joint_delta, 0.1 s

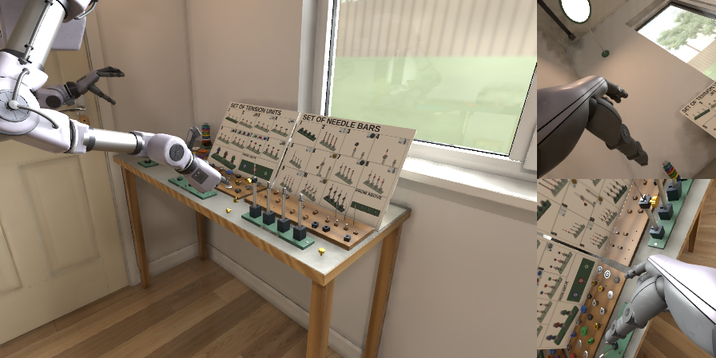R joints -43 22 117 18 -24 111, 315 -313 105, 64 69 -35, 38 -67 -63, 70, tips 15 -12 123, 26 102 126, 5 44 74, -11 40 66, -27 38 59. L joints -58 15 135 1 28 -1, 289 257 330, 92 -14 -37, -34 20 -92, 96, tips 15 12 123, 26 -105 124, 5 -106 125, -16 -106 122, -40 -102 103. Torso joints 652. Base. Camera -230 -1058 434, 69 64 -35, 68 -73 1

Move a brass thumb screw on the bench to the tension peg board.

R533438475329387572501t500500499i500503499m500500500r500500500l500500499 L500501500501500500500t500500500i500500500m500500500
